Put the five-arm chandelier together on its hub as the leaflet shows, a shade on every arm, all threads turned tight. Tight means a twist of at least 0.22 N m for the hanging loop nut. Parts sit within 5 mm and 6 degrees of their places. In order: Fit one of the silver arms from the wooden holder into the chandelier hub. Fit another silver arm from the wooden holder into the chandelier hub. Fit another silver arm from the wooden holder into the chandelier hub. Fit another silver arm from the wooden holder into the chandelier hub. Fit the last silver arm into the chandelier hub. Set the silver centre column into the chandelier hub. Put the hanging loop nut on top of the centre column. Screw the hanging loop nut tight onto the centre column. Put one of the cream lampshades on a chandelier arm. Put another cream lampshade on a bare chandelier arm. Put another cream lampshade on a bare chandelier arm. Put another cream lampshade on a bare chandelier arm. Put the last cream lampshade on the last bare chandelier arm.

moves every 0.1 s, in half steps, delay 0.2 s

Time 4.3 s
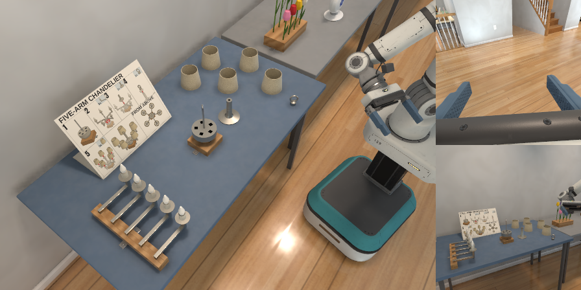C552 R630684407540523411409495458110e680615469

B521496496
B527496494
B532497493
B537497493
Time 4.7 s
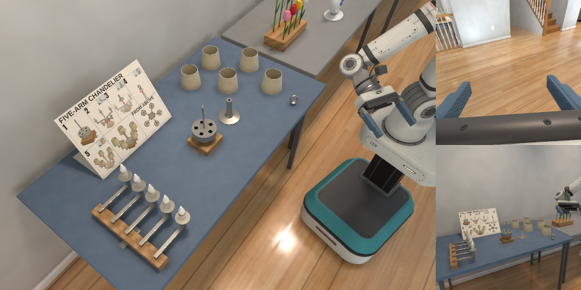C552 R623684404539523411409496459110e676615465

B542497490
B547497487
B550498486
B552498484
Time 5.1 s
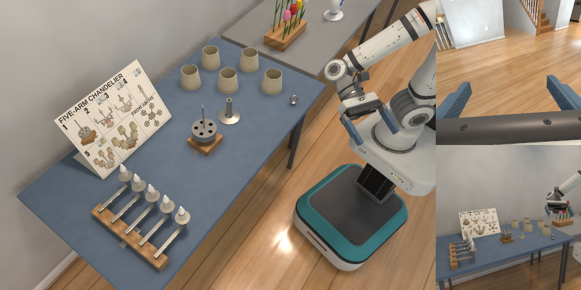C552 R607684396535523409407495463110e663615456

B554498481
B555497480
R497502500 B555497479
B555497480
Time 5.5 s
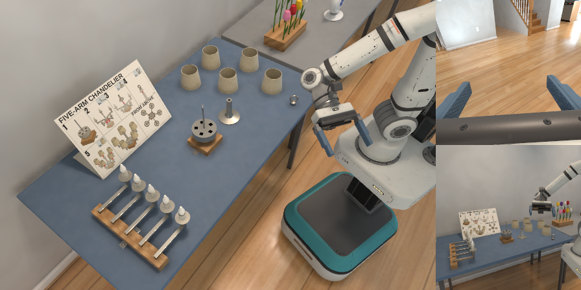C552 R585684386531523408406495468110e644615444

B555497481
B553497482
B550497482
B547497484
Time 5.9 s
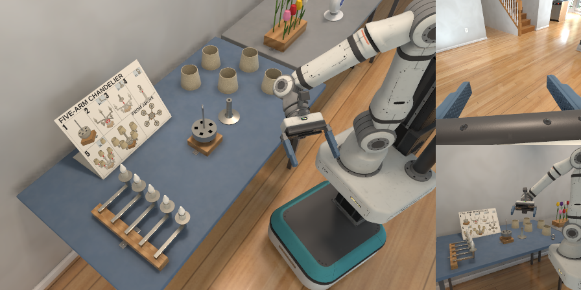C552 R560684377525523406404496474110e623615431

B544497487
B539497490
R503498500 B534497491
B529497494
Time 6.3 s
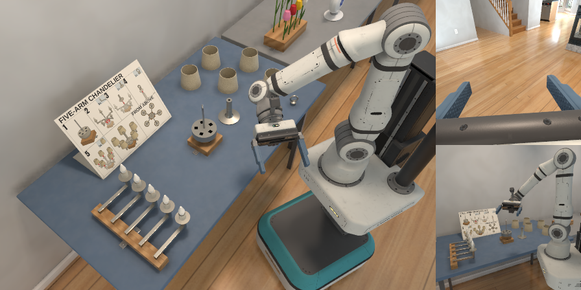C552 R540684371519523405402496479110e605615422

B523496497
B517496501
B511496502
B506496502
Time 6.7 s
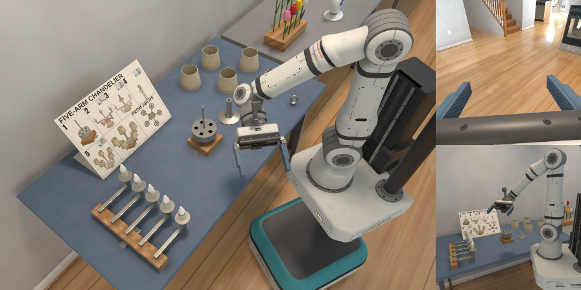C552 R528684368517523404402496482110e594615416

hold
hold
hold
R482518497507506502460 B500500500
R461538491514512501460
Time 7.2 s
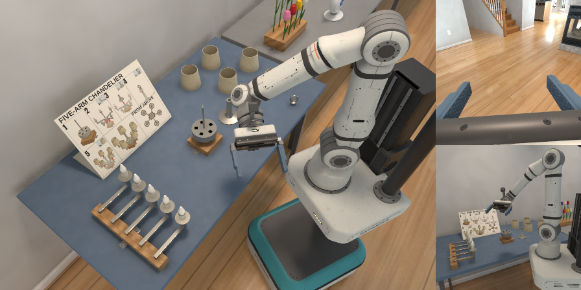C552 R527684368516523404402496482110e591615415

R444554490521516500460
R431564488527520501460
R429568487527522501460
R431570488528524499460
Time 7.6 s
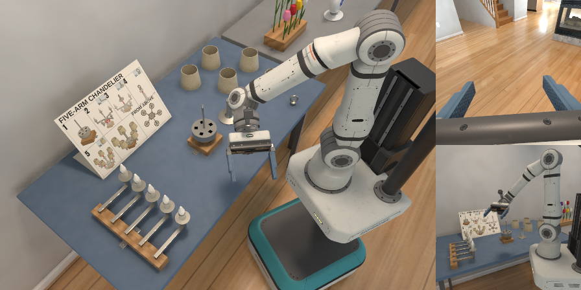C552 R520691366509532406401496489094e587615415

R428570490530524498466
R428568490530524498500
R428568490529524497500
R428568490527524495500
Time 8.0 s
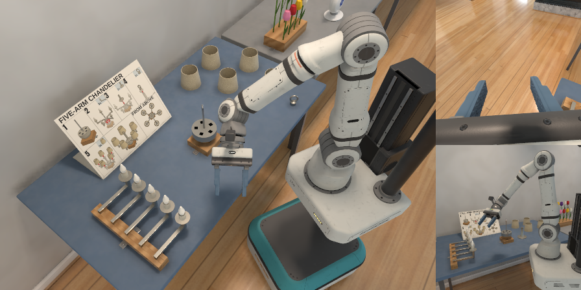C552 R504706363494551414400497505058e578616415

R428570490527522495500
R431570490529522494500
R431568490528524492500
R431566490526524491500
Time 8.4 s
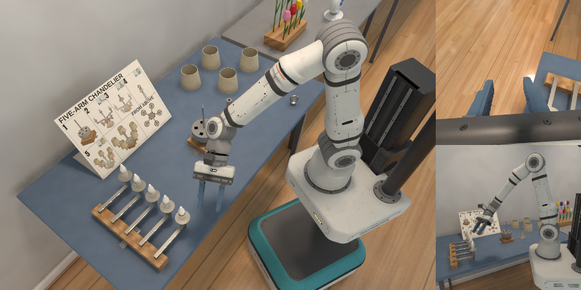C552 R488722361483568429402498521042e566619411

R433568492526522491500
R433568492525522489500
R435566492524522488500
R435564492524522488500
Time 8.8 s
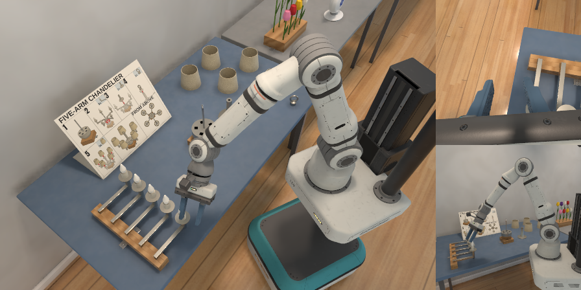C552 R474737358478582447407499537042e552624405

R438562492524520488500
R444560493522520486500
R455552494516518488500
R468540496512512492500
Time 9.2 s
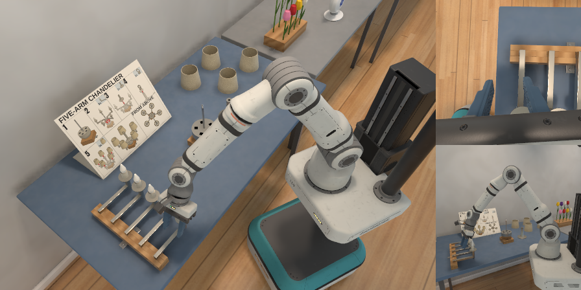C552 R459751356480592467414500551042e537634397

R483520499507506496500
hold
hold
hold
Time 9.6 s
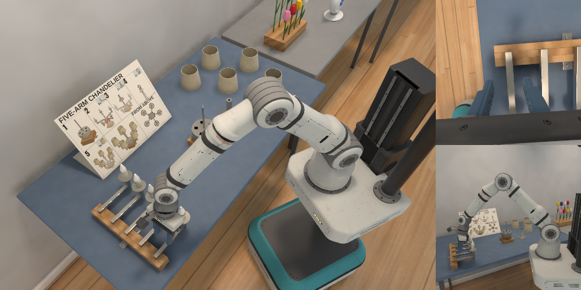C552 R452760355484596478419500559042e528643392

R500518500
R500538500
R500548500
R500548500
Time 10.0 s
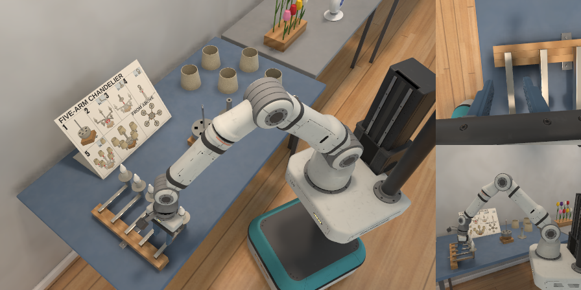C552 R452761355483596478419500559042e527643392

R500550500497500500500
R497548500
R498544501500502500500
R500536500
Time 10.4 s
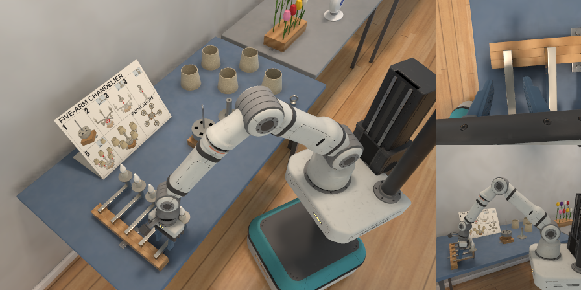C552 R452772355484596477419500559042e522649391

R502520499
hold
hold
R500500500500500500460
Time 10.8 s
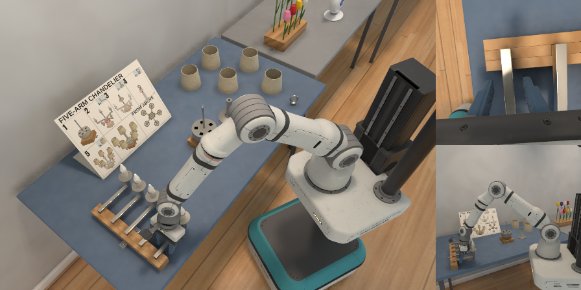C552 R452780355483596477420500559042e519653389

R500500500500500500460
R500500500500500500460
R500498500500500500466
hold
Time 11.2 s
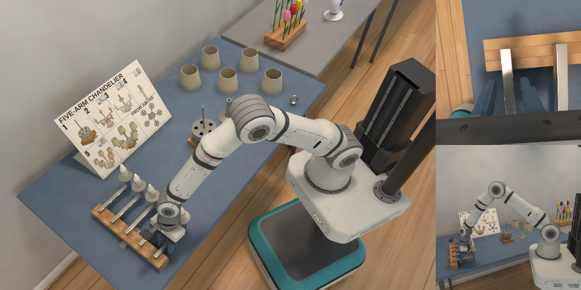C552 R452780355483596477420500559030e519653389

hold
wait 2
R500496500
R501478502
R505460503
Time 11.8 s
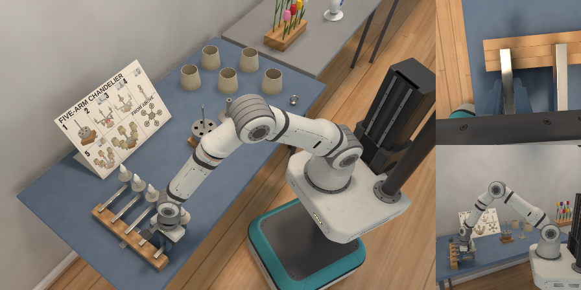C552 R451780355483596477420500559013e519653389

R520456517
R540462534500502500500
R563470554502504499500
R577480565502506499500
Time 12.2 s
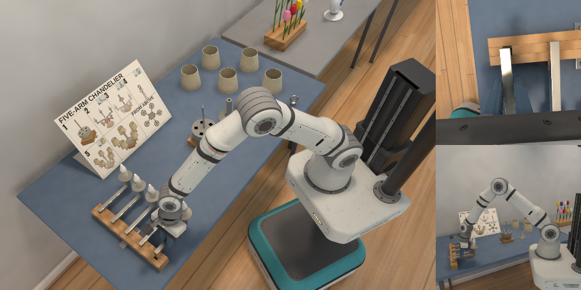C552 R454773357483596477420500560014e522649391

R584486570502506499500
R585486572500506497500
R585486572500506497500
R582486572502506499500
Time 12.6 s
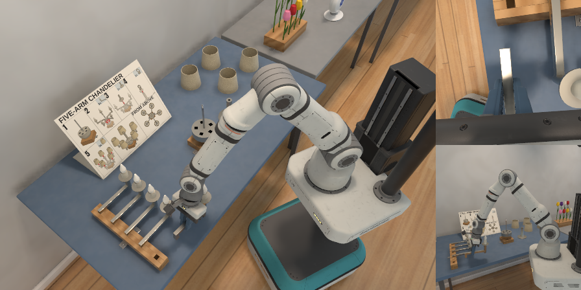C552 R471768372482596478422500563013e532638398

R584486573503506497500
R582486574503506497500
R576486580502506499500
R567484587502508499500
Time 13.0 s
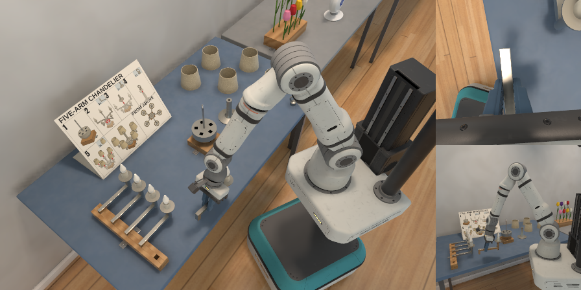C552 R488765388482596479425500567013e543629407

R557484594502508499500
R548486599502506499500
R536486603503506497500
R526486607503508497500
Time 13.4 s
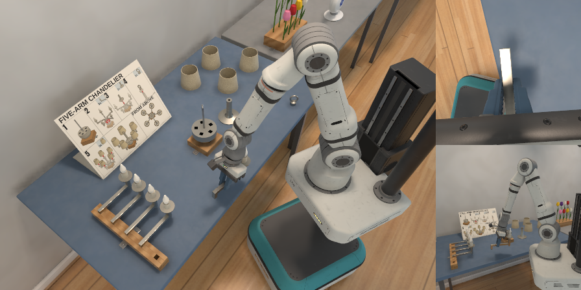C552 R502761407481596480429500571013e555623416

R513486610502508499500
R501486612502506499500
R490486611503506497500
R483486612503508497500
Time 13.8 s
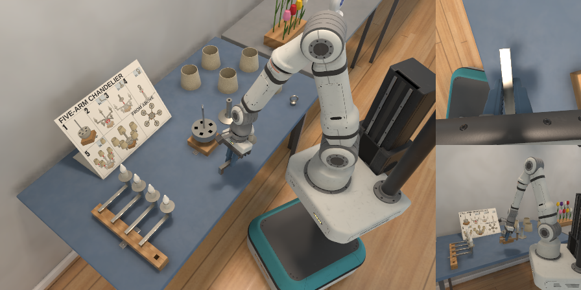C552 R506758430480596482433500574013e561621425

R480486612502506499500
R479486610502506499500
R479486608502506499500
R481488603502506499500
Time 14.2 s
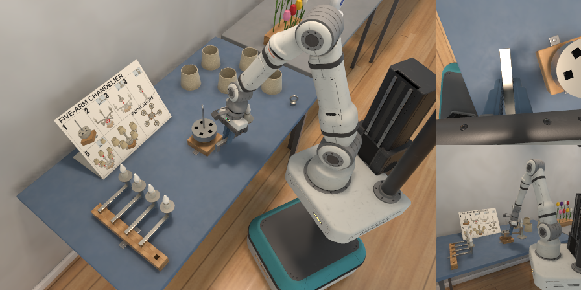C552 R503755454480597483437501577013e561623434

R481490598502506499500
R483490591502506499500
R487494577503506500500
R490498559
